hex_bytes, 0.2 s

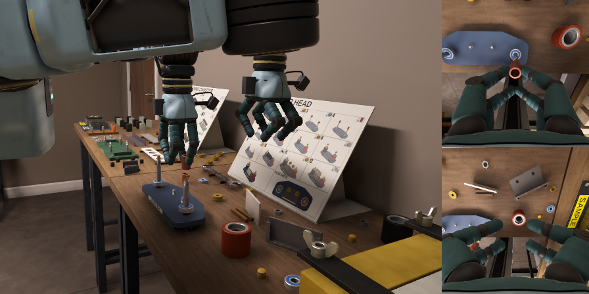R 87 128 639, 0 100 0, 47 0 -88, 31, tips 19 -24 109, 19 23 109, -19 23 109, -19 -23 109. L -85 176 692, 0 100 0, 47 0 -88, 13, tips 19 14 131, 19 -15 131, -19 -6 128, -19 6 128. Base. Camera 334, 1 21 98, 100 -3 0

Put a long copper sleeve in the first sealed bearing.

800800800800800800B8F80080080080080080080080080080080080080780688B800800800FFF800800800800800800800800800800800800800800800
